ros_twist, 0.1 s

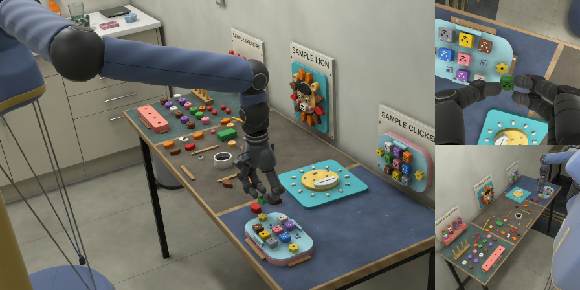R 338 -946 884, 2 0 -100, 14 99 1, 17, tips 0 -21 159, 15 18 160, -15 18 160. Base. Camera -621 -1880 1735, 59 67 -45, 71 -70 -11

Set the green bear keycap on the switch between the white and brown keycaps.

twist: {linear: {x: -0.096, y: -0.135, z: 0.002}, angular: {x: 0.00, y: -0.04, z: -0.56}}
gripper: {position: 0.003}
thumb: {thumb_x: 0.000, thumb_y: 0.000, thumb_z: 0.000}
index: {index_x: 0.000, index_y: 0.000, index_z: 0.000}
middle: {middle_x: 0.000, middle_y: 0.000, middle_z: 0.000}
cmd_vel: {linear: {x: 0.000, y: 0.000}, angular: {z: 0.00}}
